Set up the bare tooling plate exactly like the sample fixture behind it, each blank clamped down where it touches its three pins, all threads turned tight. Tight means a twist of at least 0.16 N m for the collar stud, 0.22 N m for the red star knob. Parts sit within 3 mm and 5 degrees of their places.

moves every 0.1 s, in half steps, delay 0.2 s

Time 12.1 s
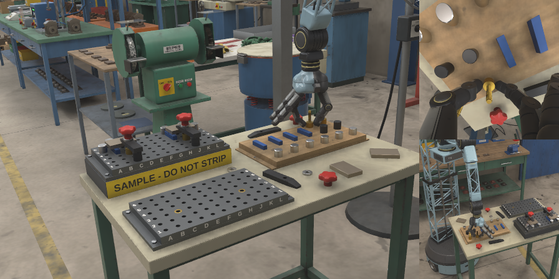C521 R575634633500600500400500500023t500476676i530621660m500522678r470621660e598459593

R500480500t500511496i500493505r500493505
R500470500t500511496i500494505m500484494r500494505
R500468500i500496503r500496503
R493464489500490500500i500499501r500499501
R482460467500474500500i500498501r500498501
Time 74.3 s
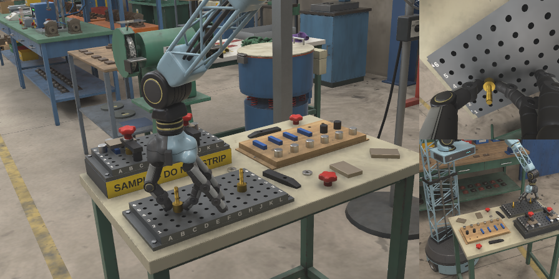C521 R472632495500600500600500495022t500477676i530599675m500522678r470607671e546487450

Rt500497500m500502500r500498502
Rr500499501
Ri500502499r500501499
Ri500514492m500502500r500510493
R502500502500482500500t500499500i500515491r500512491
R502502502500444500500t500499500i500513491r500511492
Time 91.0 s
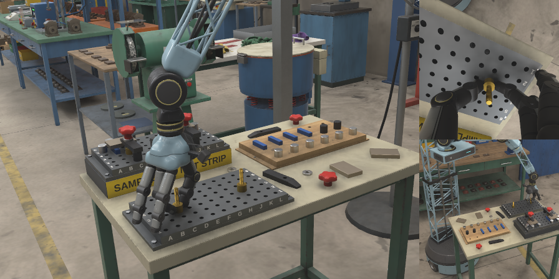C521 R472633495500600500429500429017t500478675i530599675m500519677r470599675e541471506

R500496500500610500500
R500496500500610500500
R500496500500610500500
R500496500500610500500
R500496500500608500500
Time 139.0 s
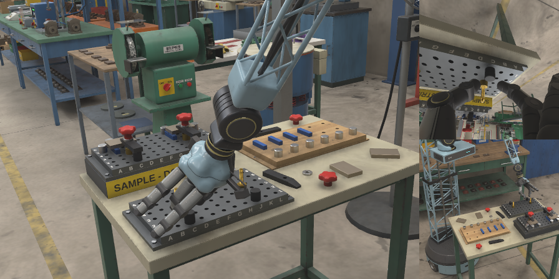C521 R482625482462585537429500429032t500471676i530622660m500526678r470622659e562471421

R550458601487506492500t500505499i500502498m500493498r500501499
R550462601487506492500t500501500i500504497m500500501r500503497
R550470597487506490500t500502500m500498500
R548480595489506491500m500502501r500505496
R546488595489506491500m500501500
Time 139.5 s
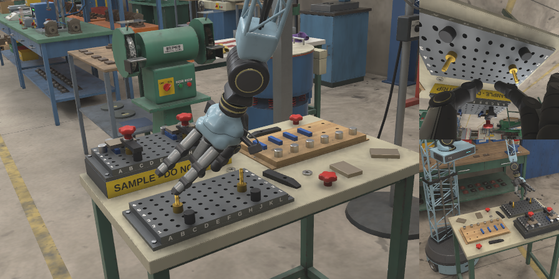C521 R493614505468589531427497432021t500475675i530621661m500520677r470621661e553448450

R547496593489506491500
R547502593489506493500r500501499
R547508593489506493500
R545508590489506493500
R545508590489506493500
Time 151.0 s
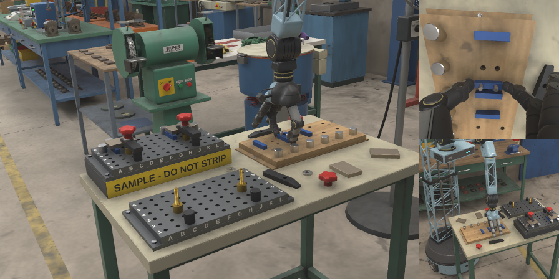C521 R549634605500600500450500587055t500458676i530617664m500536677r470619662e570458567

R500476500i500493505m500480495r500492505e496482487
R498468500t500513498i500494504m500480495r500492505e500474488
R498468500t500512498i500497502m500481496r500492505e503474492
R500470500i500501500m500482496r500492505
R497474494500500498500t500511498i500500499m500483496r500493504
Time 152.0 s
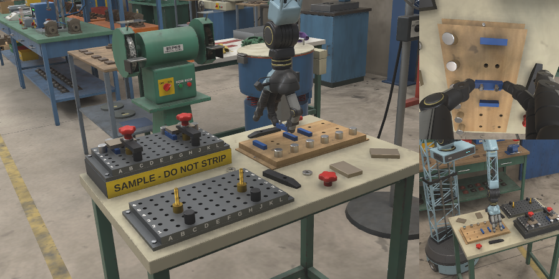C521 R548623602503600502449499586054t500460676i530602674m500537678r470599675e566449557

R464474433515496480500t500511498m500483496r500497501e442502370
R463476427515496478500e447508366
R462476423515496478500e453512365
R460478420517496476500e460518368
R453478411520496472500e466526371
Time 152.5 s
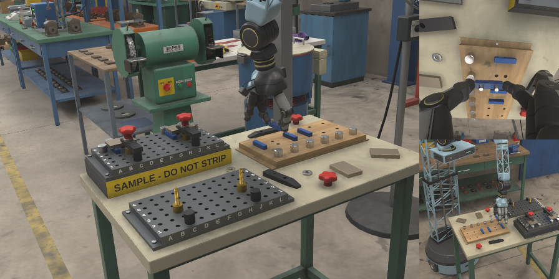C521 R540617585518597514447498584054t500459676i530602674m500537678r470596676e552447528

R448478401520494470500e472532375
R445480394520494468500e476544370
R447488394522494469500e478566372
R447506394522494467500e481590381
R447526396520496468500e485610399
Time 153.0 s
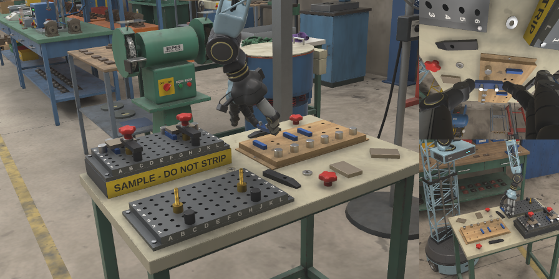C521 R528611562539587530443497582054t500459676i530602674m500537678r470595676e544453496

R453550407518496472500
R462564423513496475500
R473566442511498479500
R479558457508498485500
R487546472505498491500
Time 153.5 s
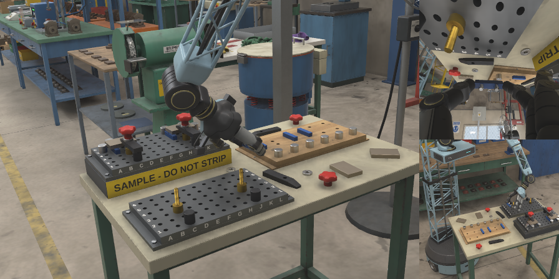C521 R517616540556570544439498579054t500459676i530602674m500537678r470595676e541481473

R494532483
R497520492500500498500
hold
R500502500500500500500
R500500500
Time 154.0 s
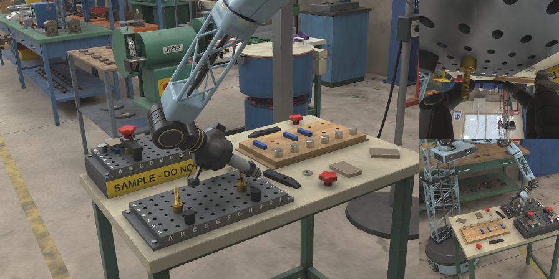C521 R513629531562562549438500579054t500459676i530602674m500537678r470595676e541499471

hold
hold
R500508502
R500516502
R502520502
R500516502
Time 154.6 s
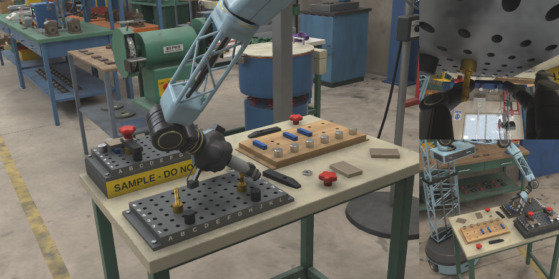C521 R512629531562562549438500579054t500459676i530602674m500537678r470595676e541500472

R500512502
R500508500
R502506500
R500502500
hold
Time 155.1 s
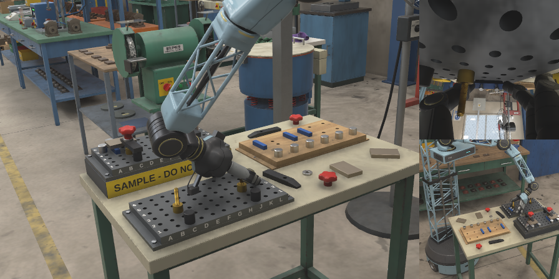C521 R512634531562561549438500579054t500460676i530602674m500537678r470595676e541504473

hold
hold
R500504500
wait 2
R500502500
Rt500508499i500503498m500487497
Rt500503499i500502499m500496499
Rt500499500i500501500m500501500
hold
Rt500499500
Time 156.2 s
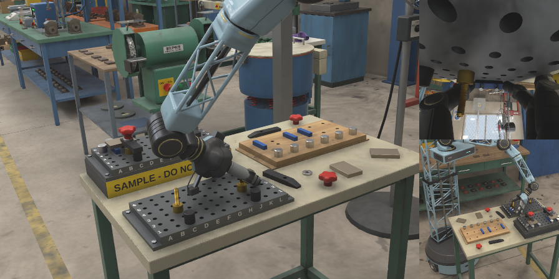C521 R512634531562561549438501579055t500459676i530602674m500538678r470595676e541504473

Rt500498500i500499500m500501500
Rt500496500i500504498m500503500r500505497
Rt500492500i500510493m500506500r500513493
Rt500491500i500515490m500507500r500517491
Rt500491501i500512491m500506500r500516490
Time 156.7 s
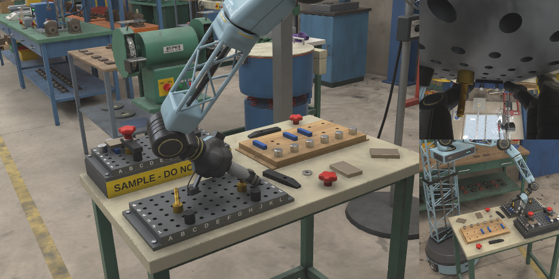C521 R512634531562561549438500578059t500458675i530602674m500540678r470596676e541505473

Ri500512490m500505500r500514490
Ri500509492m500503500r500513490
Rt500499500i500508493m500499500r500511492
R502502500t500504499i500504497m500493499r500505496
Rt500510499i500496504m500485498r500495504
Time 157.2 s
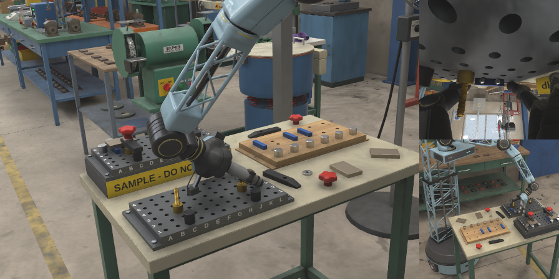C521 R512634531562561549438500579074t500450676i530620661m500548678r470618662e541505473

Rt500515498i500492506m500478496r500493506
Rt500501500i500501499m500503501r500502498
Rm500510502
Rt500496501m500512502
Rt500496501m500506501
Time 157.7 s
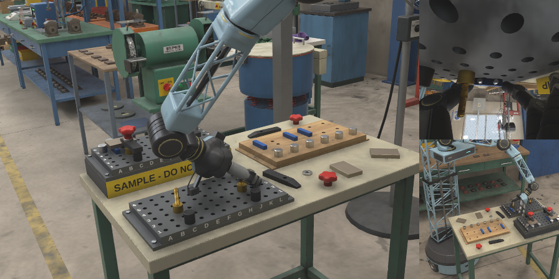C521 R512634531562561549438501579056t500456675i530618662m500536677r470619662e541504473

R502500500t500496501m500501500
R502490500t500496501
R500478500500500502500t500497500
R500462502493500511500t500499500e496434483
R502454502485500522500t500501500e496392483
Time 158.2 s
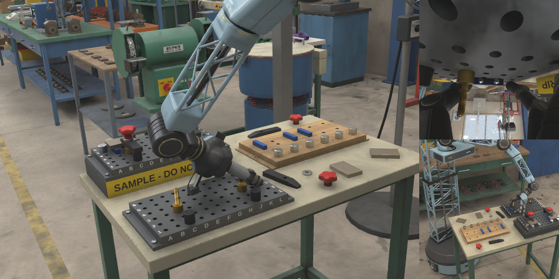C521 R512633531562561549438500579070t500452676i530624657m500546678r470624657e541504473

R504448502480500528500
R506452503476500531500
R504458502473500535500
R505464505473502535500
R507476505473502535500
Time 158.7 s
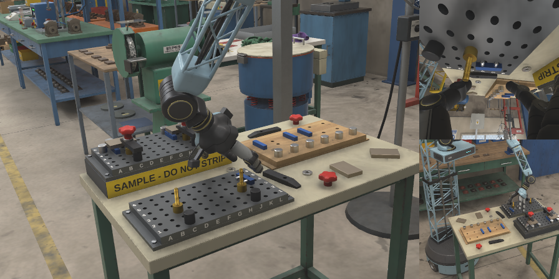C521 R513623531549578539438500578070t500452676i530624657m500545678r470624657e541477472

R505488507473502535500
R505498505471500535500
R505500505473500535500
R507500505476502529500
R505500505481502526500
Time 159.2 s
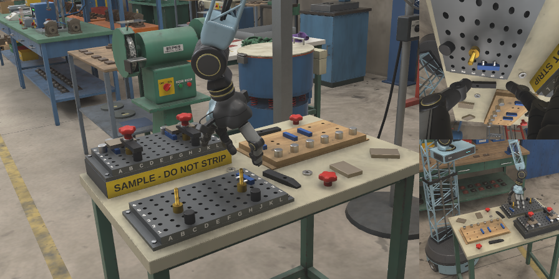C521 R513618531522596518438499578070t500452676i530624657m500545678r470624657e545451490

R503502504481502522500
R503504504481500522500
R505504505483500520500
R505504505483500520500
R504504501481502520500
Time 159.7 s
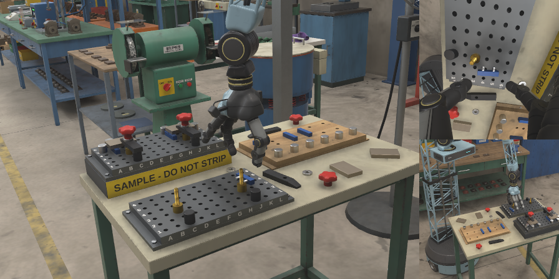C521 R514619532500600501438499579070t500452676i530624657m500545678r470624657e551441517

R503506504481502522500
R503506504483500522500
R506506503483500520500
R504506501481500520500
R504508502481500520500
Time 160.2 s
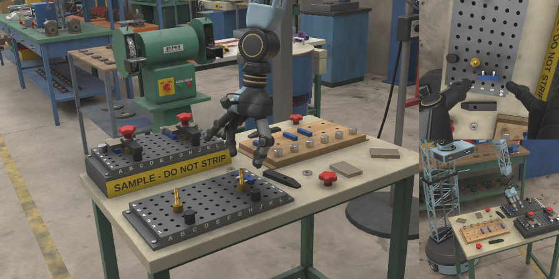C521 R515619532482598488439498579070t500452676i530624657m500545678r470624657e562442547

R505508507481500520500
R505508505481500520500
R504510502481502522500
R504510502481502522500
R506512503481500524500
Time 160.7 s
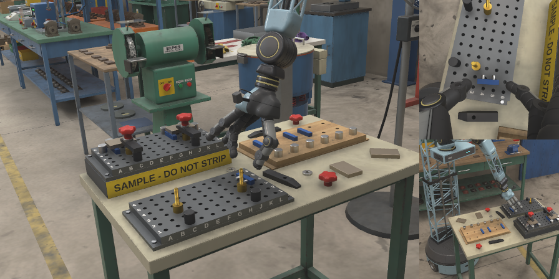C521 R515620532468592476439499579070t500452676i530624657m500545678r470624657e580453577

R506512501481500524500
R506512501481500522500
R504512502481500522500
R504514501481500522500
R506518501481500522500
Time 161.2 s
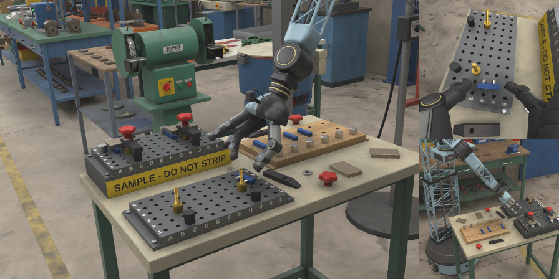C521 R515622532450578463439499579070t500452676i530624657m500545678r470624657e606477601

R504518502483500522500
R504518502483502522500
R504516501484502518500
R504512501488500513500
R502506498493500507500
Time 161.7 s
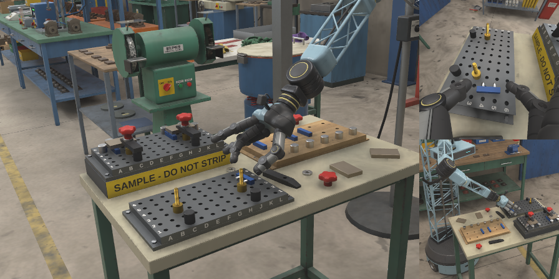C521 R516625533437561452439499579070t500452676i530624657m500545678r470624657e636509611

hold
R500502500
hold
hold
hold
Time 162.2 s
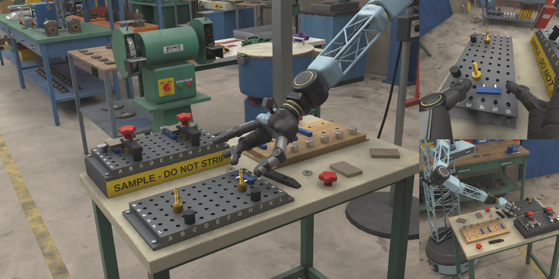C521 R516626533433555449439500580070t500452676i530624657m500545678r470624657e646521610

hold
Re496496501
hold
Re494494501
hold
Re496492501
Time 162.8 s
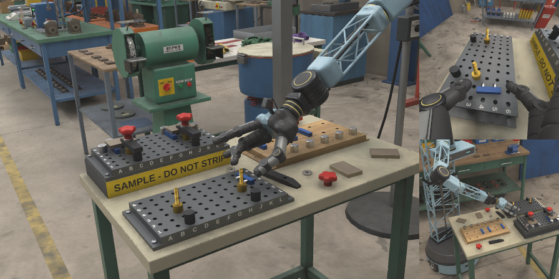C521 R516626533433555449440500580070t500452676i530624657m500545678r470624657e646521611

hold
hold
R498514498e494508497
R498526498e495520493
R498528498e497526492
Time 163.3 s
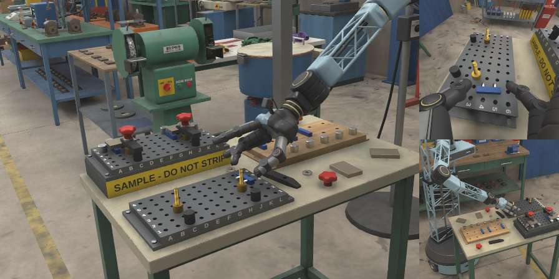C521 R516626533433555449439500580070t500452676i530624657m500545678r470624657e645520611

R500522500e501518494
R500518500e499514496
R500518498e499514496
R500512498e500508498
Re500500500
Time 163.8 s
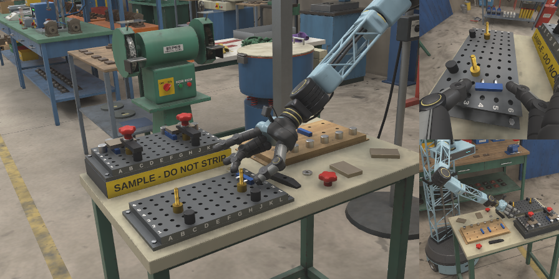C521 R516632533433555449439500580070t500452676i530624657m500545678r470624657e644524609

hold
Rt500501499
hold
R500504502
hold
R500504500
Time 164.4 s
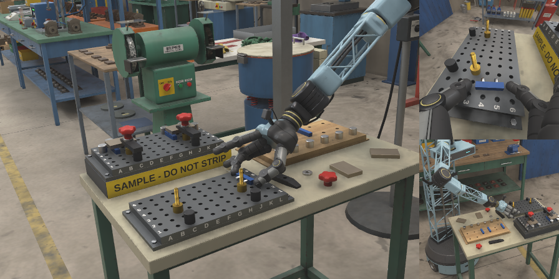C521 R516634532433555449439500580069t500453676i530624657m500545678r470624657e644525609

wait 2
Rt500503500m500496500
Rt500505501m500495500
hold
Rt500505500m500495500
Rt500505500m500495500
Rt500506500m500495500
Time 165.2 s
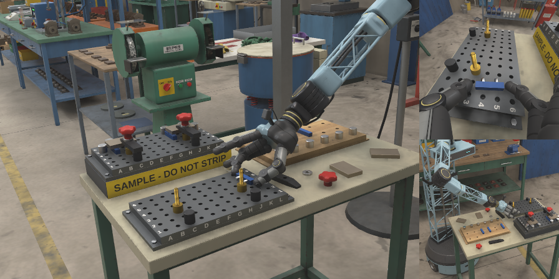C521 R516634532433554449439500580066t500454676i530624657m500544678r470624657e644526609

hold
Rt500503499m500495499r500500501
Rt500509498i500495505m500486497r500496504
Rt500515497i500493506m500478495r500493506
Rt500516497i500493506m500478495r500493506
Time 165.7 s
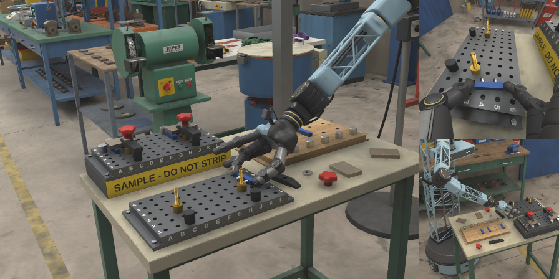C521 R516634532433554449439501580058t500458676i530624657m500539678r470625657e644526609

Rt500517497i500492506r500492506
R500496502i500492506r500492506
R500484502t500516497i500492506r500492506
R498470500t500514497i500492505m500481495r500492505
R500466500t500513498i500492505m500482496r500492505
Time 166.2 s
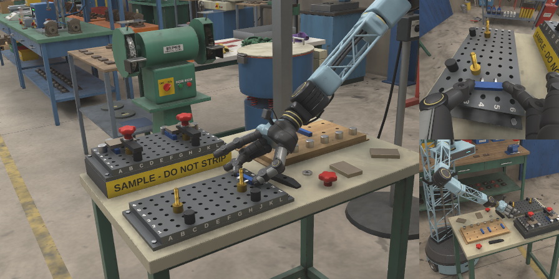C521 R516633533434555449440501580054t500459676i530613666m500537678r470614666e644525609

R498464498502500498500t500511498i500493504m500484496r500492505
R494460499505502493500i500492504m500485497r500492505
R493456495508500487500t500510498m500486497r500493504
R491454495510500483500i500494503
R489452493512500481500i500494503
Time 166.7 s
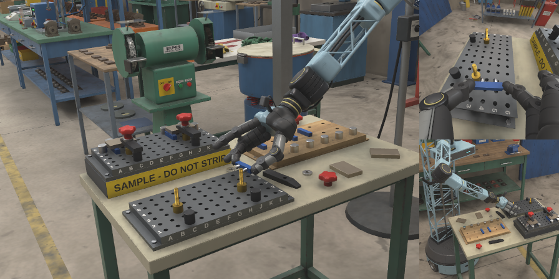C521 R515625532434557451440500580054t500459676i530603672m500537678r470603673e641515611

R489452493513500479500r500498501
R487458494513500477500e394364462
R487464494513500477500e392366448
R487468494513500477500
R487474492515500480500
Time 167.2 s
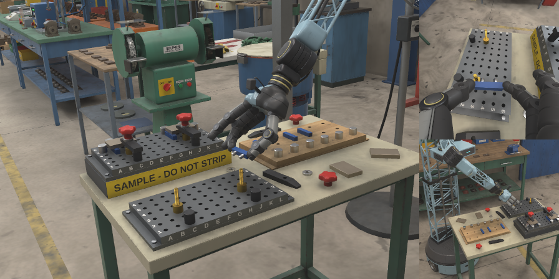C521 R513614531444571457441502581055t500459676i530595676m500537678r470598675e620484608

R489488491513500479500
R491492495512500481500
R489494495512500481500
R489494495512500481500
R489492495512500481500
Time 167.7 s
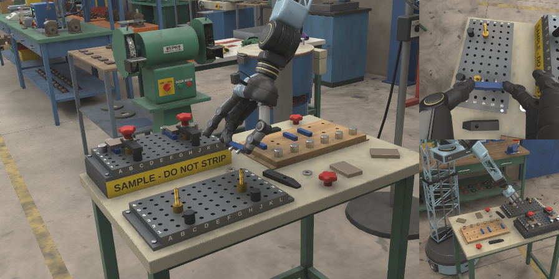C521 R511610530458584466442504581055t500459676i530595676m500537678r470598675e594456590

R489494495512500483500
R491496495510500483500
R491496495510500483500
R491496495512500483500
R491496493512500483500e440472371
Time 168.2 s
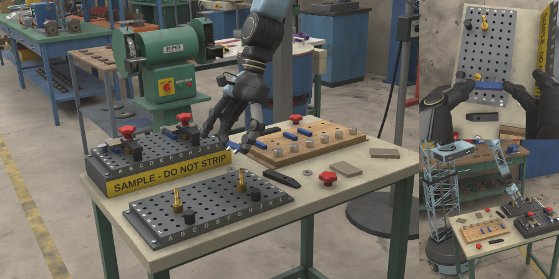C521 R508609528471592475443505582055t500459676i530595676m500537678r470598675e574440563

R489498495512500481500e446482374
R491500495512500481500e448492372
R491500495514500482500e453498375
R491500493514502482500
R491502495512502481500
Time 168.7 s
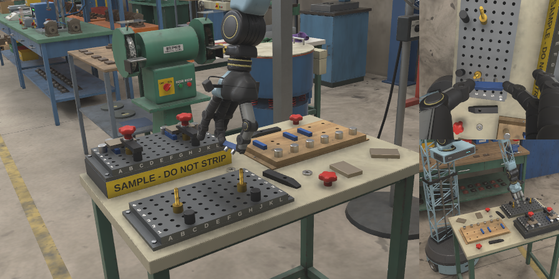C521 R506608527486598485444505583055t500459676i530595676m500537678r470598675e559434533

R489504495515500480500e465524393
R487506492517500476500e466534389
R483508490520500472500e468546387
R483510488522500471500e470560391
R481514488527502463500e468584391
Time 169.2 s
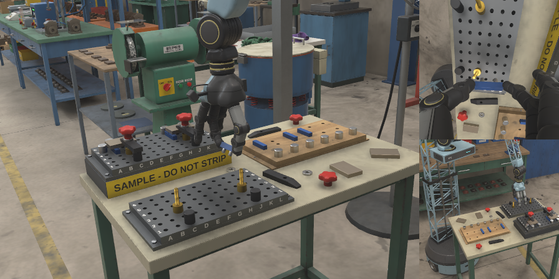C521 R503609526502600495446505584055t500459676i530595676m500537678r470598675e551438505

R477520487529502459500e466606401
R479536487529500463500e471616424
R485552492522500471500e476622451
R490566497517500476500e482626465
R492570497515500480500e486624482
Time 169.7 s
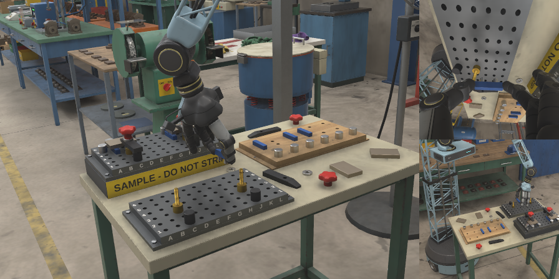C521 R498614523534592518449502586055t500459676i530595676m500537678r470598675e543459482

R495558493512500485500
R497540496507500491500
R498520500504500497500
R502510502
hold
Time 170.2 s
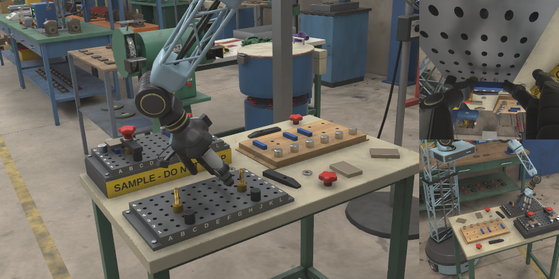C521 R497628522547584527450501586055t500459676i530595676m500537678r470598675e540486477

hold
R500500500
hold
R500502502
R501508504
R501516506
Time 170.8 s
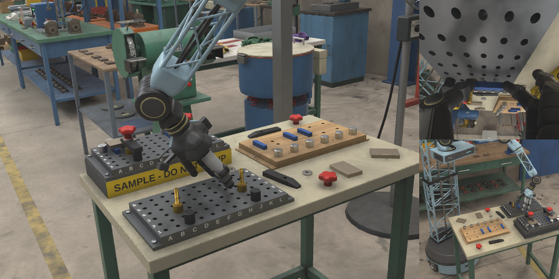C521 R496629522547584527450500586055t500459676i530595676m500537678r470598675e540488477

R499520504
R500518502
R500510500
hold
hold
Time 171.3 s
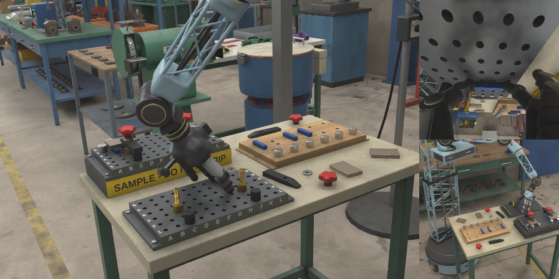C521 R496633523547584527450500587055t500459676i530595676m500537678r470598675e540492478

Rt500507499m500490498
Rt500502500m500497500
Rt500499500m500501500
hold
Rt500499500m500502500
R500502500
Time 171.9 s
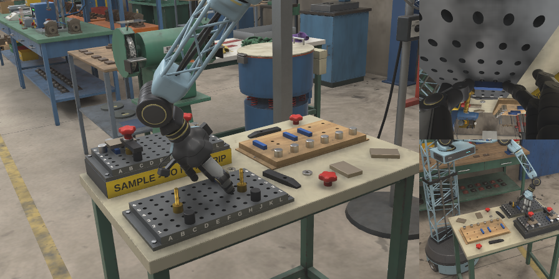C521 R496633523547584528450500587057t500457676i530595676m500538678r470598675e540492478

Rt500497499m500505500
Rt500494499i500511494m500509500r500510494
Rt500494499i500517491m500510500r500516490
Rt500494500i500523485m500505500r500516490
Rt500495500i500516489m500501500r500516489
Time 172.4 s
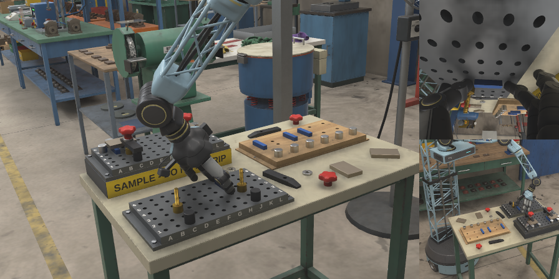C521 R496633523547584527450500586065t500454675i530599674m500543678r470602673e540492478

Rt500495500i500513490m500499500r500513490
R502498498t500494501i500508493
Ri500506495r500505495
Rr500503498
Rt500498500
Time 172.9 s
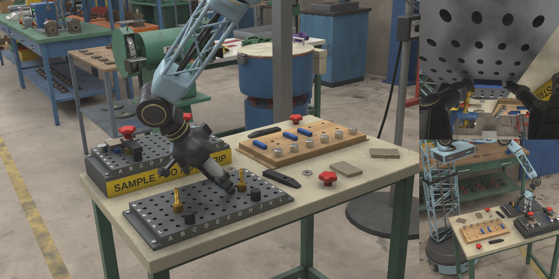C521 R496633523547584527450500586069t500453675i530621660m500546678r470622659e540492478

Rt500502500
Rt500504500
Rt500504500
R500500502t500504500
hold
Rt500503500
hold
